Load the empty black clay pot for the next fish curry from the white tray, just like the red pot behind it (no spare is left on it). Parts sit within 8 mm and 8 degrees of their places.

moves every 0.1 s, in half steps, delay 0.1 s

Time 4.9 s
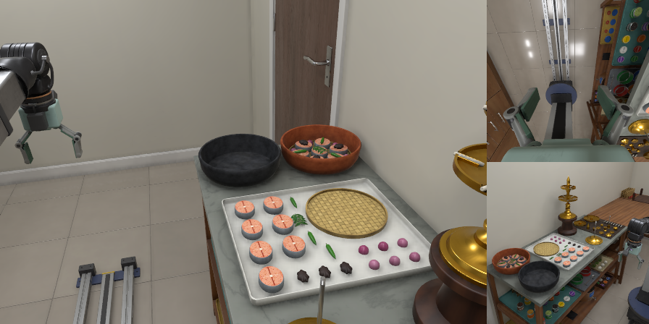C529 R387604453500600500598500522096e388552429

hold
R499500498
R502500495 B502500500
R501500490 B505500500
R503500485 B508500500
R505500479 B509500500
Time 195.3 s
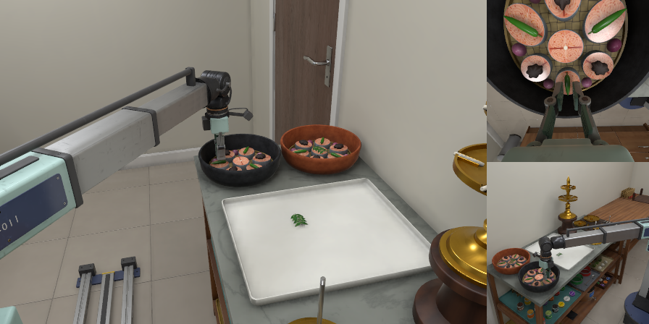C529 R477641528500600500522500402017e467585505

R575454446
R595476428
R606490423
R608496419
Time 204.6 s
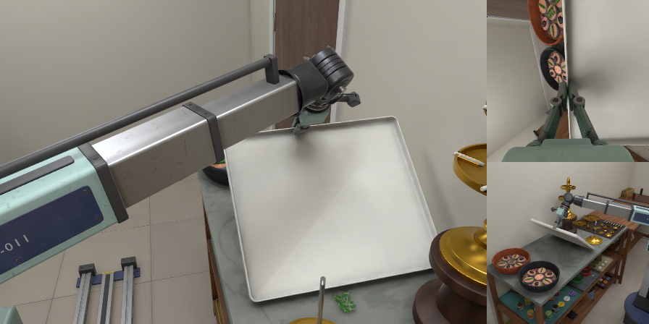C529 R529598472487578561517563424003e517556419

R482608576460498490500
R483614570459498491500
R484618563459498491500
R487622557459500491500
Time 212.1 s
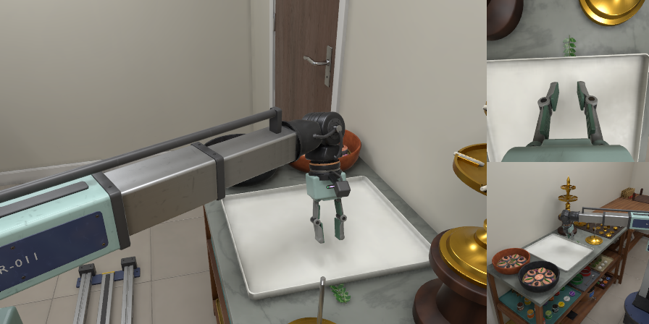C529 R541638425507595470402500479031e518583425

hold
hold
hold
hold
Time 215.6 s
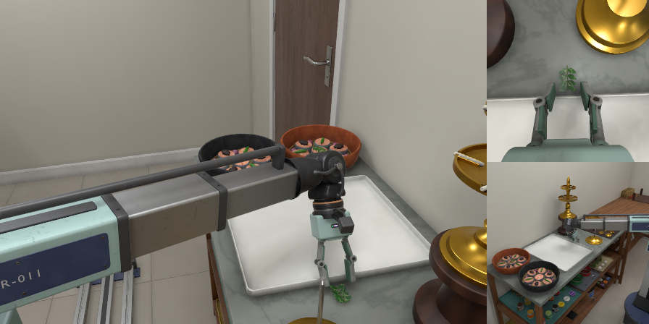C529 R544653405510587451402500480044e518601418

R503512489
R501508493
R500506496
hold
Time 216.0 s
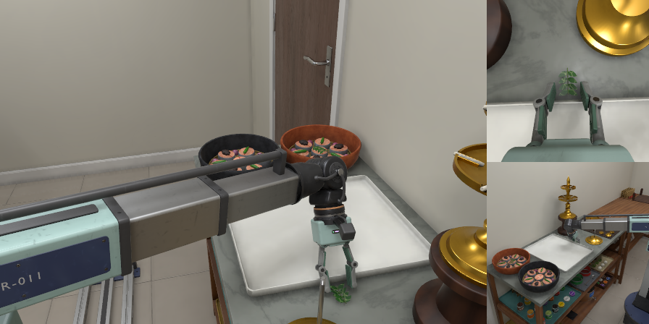C529 R544655403510587451402500480044e518602416

R500502500500500500487
hold
hold
hold
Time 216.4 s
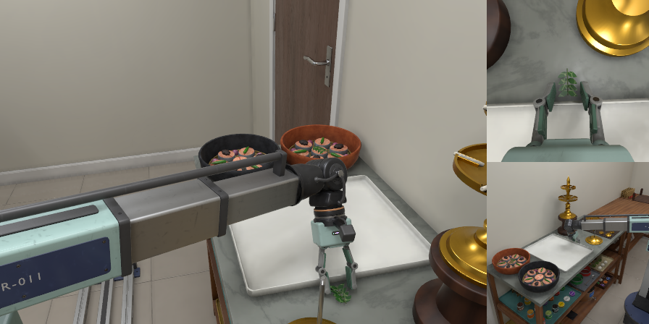C529 R544655403510587451402500480034e518602416

hold
hold
R500496500
R500488500
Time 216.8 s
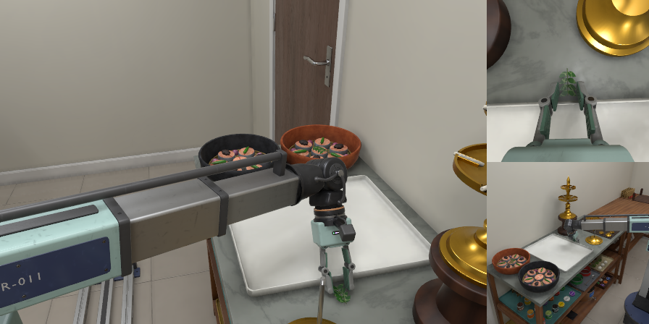C529 R544655403510587451402500480031e518602416

R500476500
R500466500
R500456500
R498452501
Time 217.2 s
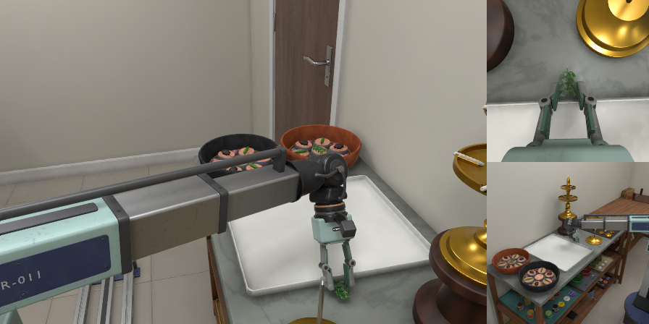C529 R544652403510587451402500480031e518600416

R498450505
R498452508
R498460513
R497468515
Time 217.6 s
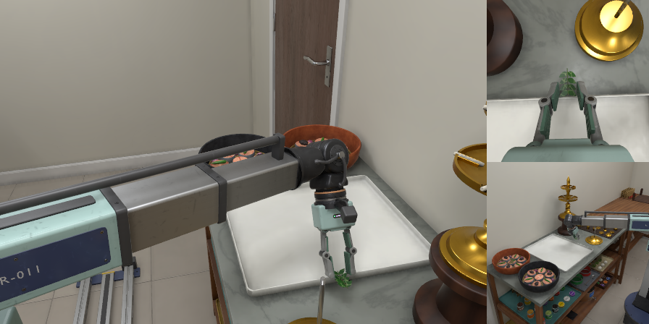C529 R544643404510587451402500480031e518591417

R498480513
hold
hold
hold
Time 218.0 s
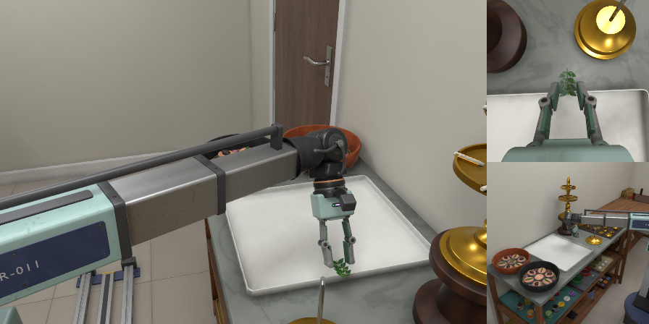C529 R544640406510587451402500480031e518589419

R499500519503500501500
R495500541508500502500
R491500575516500505500
R488502600523500506500
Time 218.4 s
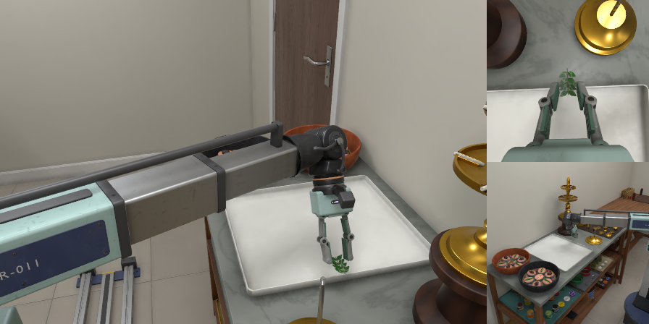C529 R543640411509588454402500480031e518588422

R486502621533500507500
R483502634541500508500
R483500637543500509500
R482500639546500509500
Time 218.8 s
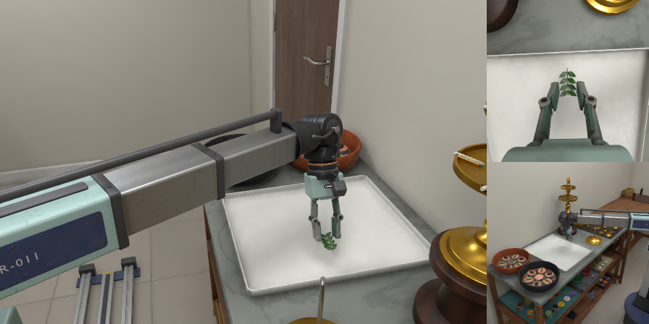C529 R541640429506595470402500480031e518585429

R482500639546500509500
R482500639549500510500
R484500638549500510500
R483500641549500510500
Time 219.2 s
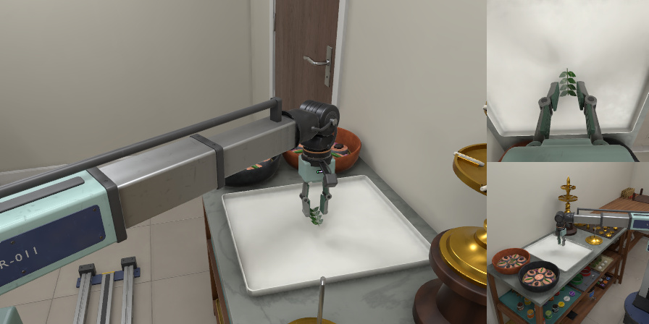C529 R537640455500600499402500480031e519583439

R483498641548500508500
R483498641546500509500
R484498638546500509500
R484498638546500509500
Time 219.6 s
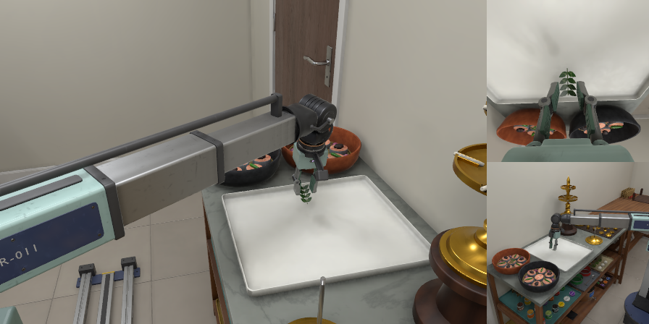C529 R535640478495597524402500480031e520584447

R484498631543500509500
R485498619538500507500
R489500597528500505500
R492500570520500503500
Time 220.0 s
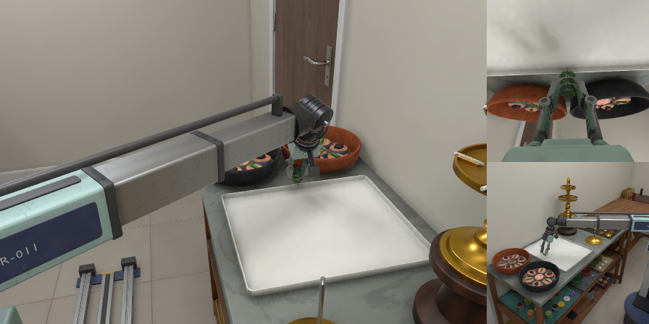C529 R532640498490589545402500480031e520588455

R495500541
hold
hold
hold
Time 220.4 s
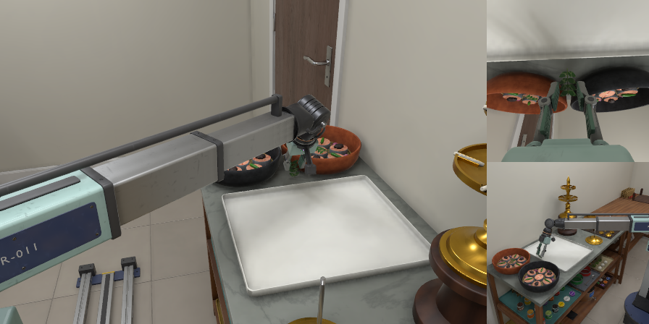C529 R531640504490587549402500480031e520589458

hold
R500516500
R498532501
R498538501
R497532499
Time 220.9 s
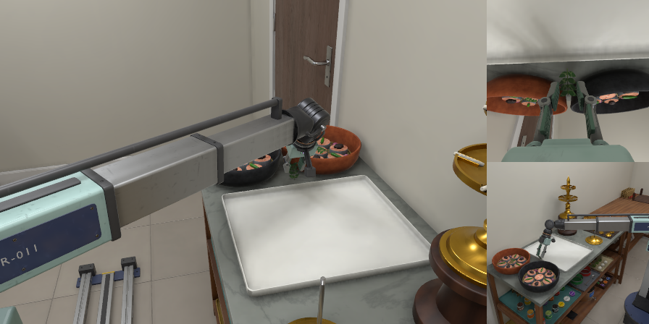C529 R531642504490587549402500480031e520591458

R500518491
R502506483
R506498477
R506494474
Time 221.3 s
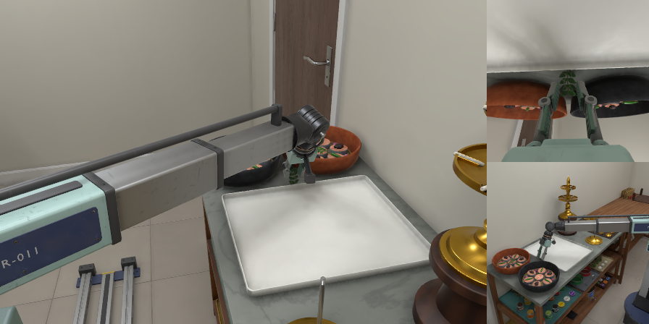C529 R531645502490587549402500480031e519594457

R506494474
R506496474
R505500475
R505506475
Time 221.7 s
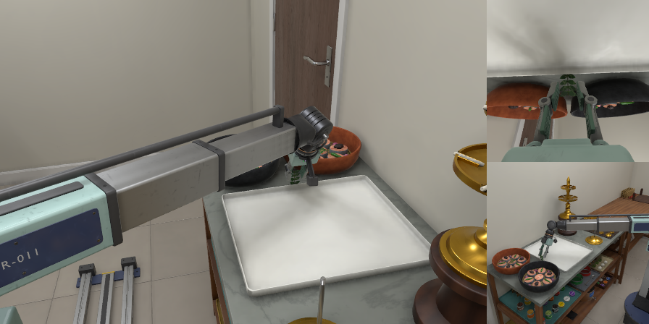C529 R532645497490587549402500480031e520593452

R505510475
R506514477
R505516479
R504520482
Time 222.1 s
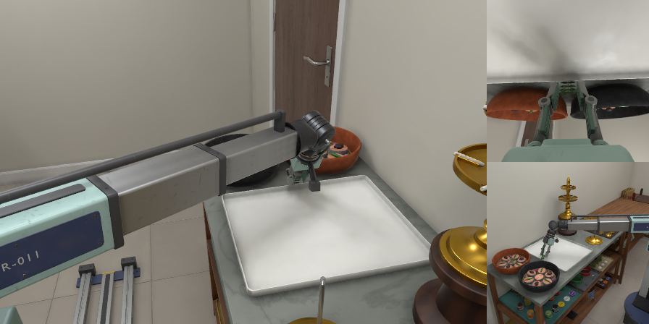C529 R533646494490587549402500480032e521594449

R501524486
R501522490
R500500496
R496472502
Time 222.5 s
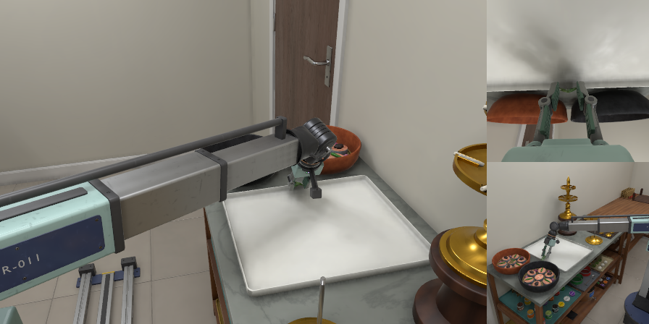C529 R534650491490587549402500480031e521598447

R482436517500496500500
R463416533500492500500
R441416555500486500500
R424430570501480502500
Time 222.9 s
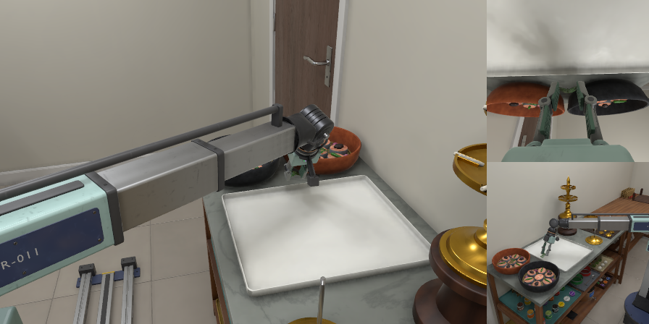C529 R529638496488587548403500476031e518588451

R411456584501474502500
R404476592503472501500
R399492595503472501500
R399498595503472501500
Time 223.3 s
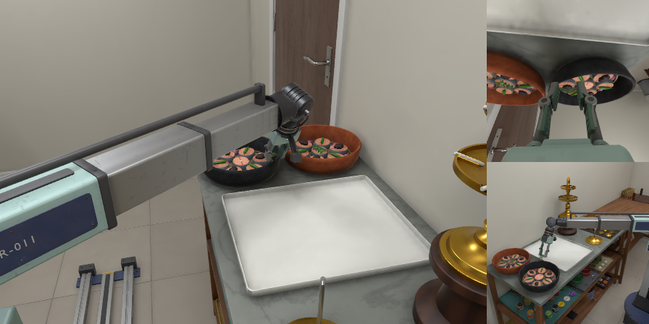C529 R516632508482586547407500464031e511583461

R403502591504472503500
R411504584504474503500
R427504567504478503500
R447504549503484501500
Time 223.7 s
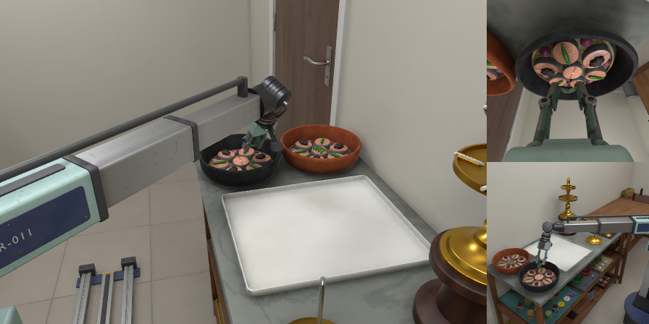C529 R500633523474585545413500450031e501583476

R468502529
hold
hold
R500500500501500502500
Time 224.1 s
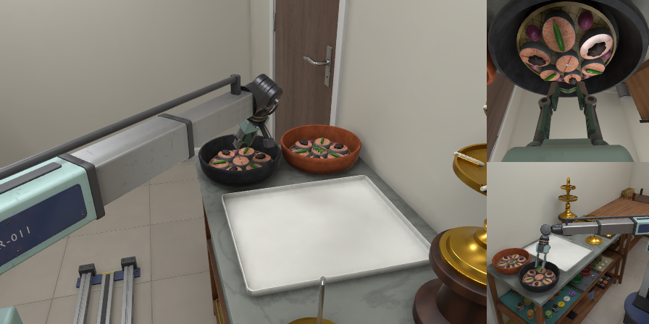C529 R494633528471585544416500445031e497584482

R500500500
hold
hold
R500522500
R501542502
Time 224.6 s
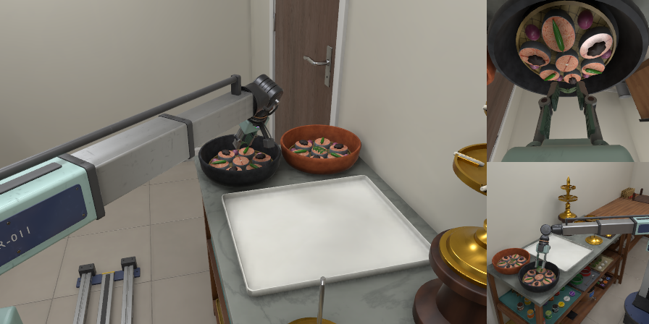C529 R494633528471585544416500445031e497584482

R501560502
R499564503
R500552500
R500540500
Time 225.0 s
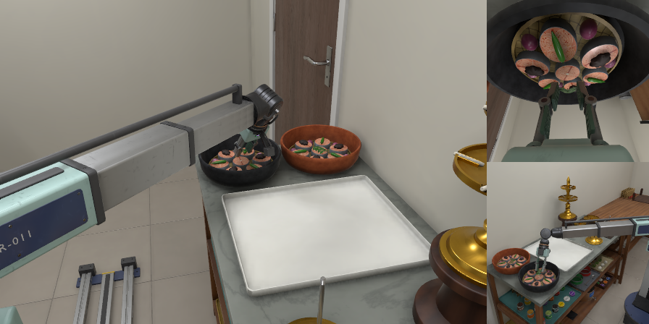C529 R495641528471585544416500445031e497591482

R500526500
R500516500
hold
R500504500500500500511
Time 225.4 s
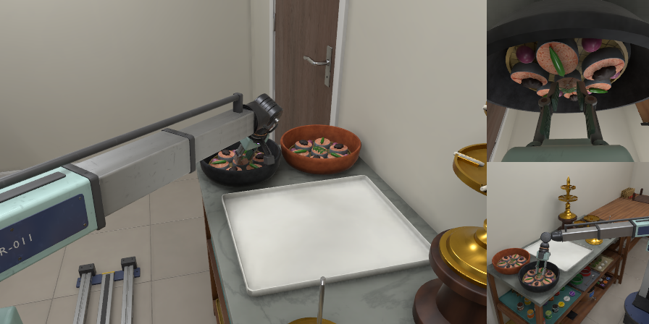C529 R494647528471585545416500445031e497596482

hold
hold
hold
hold
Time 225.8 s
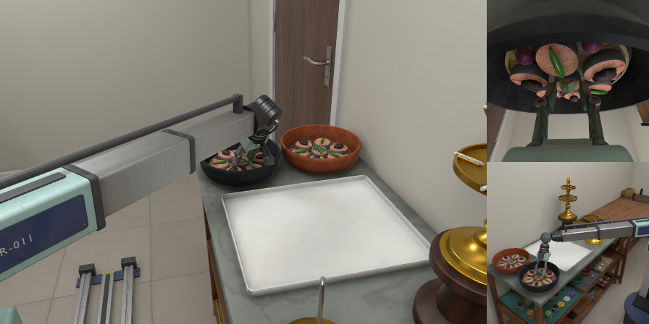C529 R494647528471585545416500445043e497597482

hold
R500480500
R500458500499500498500
R496430502493500495500
R494414506485500490540
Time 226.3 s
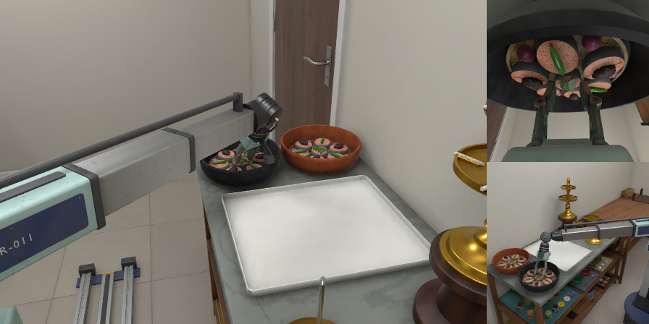C529 R495645528471585544416500445042e497594482

R488406516475500484540
R482404526468500479540
R474410537462500475540
R469416544459500474527
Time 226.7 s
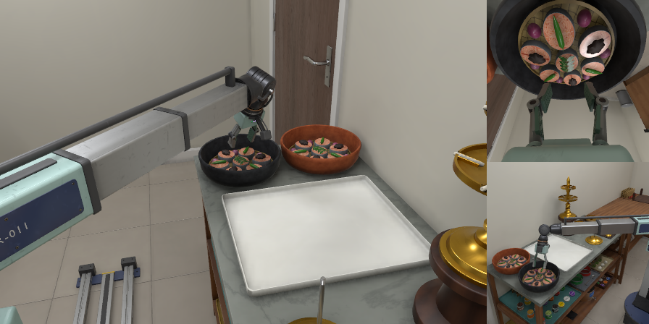C529 R493630530478591534416500445069e492578489

R469426544458502473500
R473438542461502473500
R477454533465500478500
R484466525473500483500
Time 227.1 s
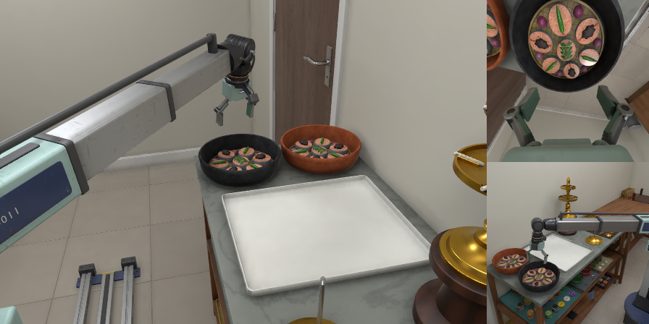C529 R487616538494599510416500446096e479561512

R491480514
R494492506493500495500
R498498501
hold
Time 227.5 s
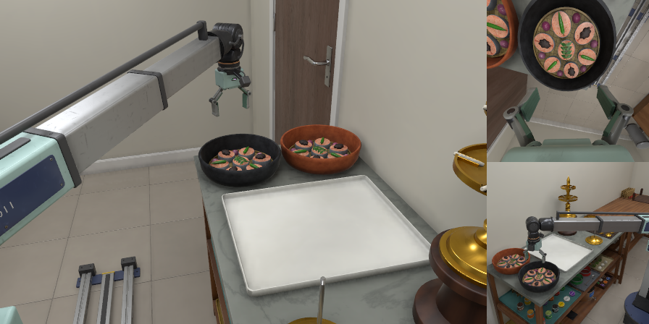C529 R486613540500600500416500446096e476558518

hold
hold
hold
hold
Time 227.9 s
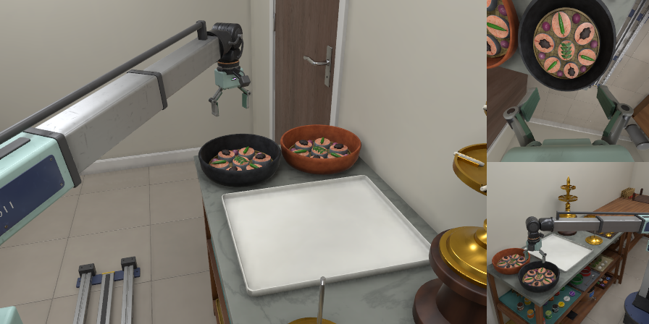C529 R486613540500600500416500446096e476558518

hold
hold
hold
hold
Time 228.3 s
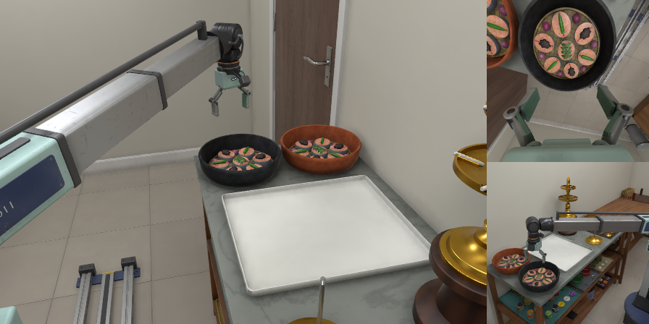C529 R486613540500600500416500446096e476558518

done
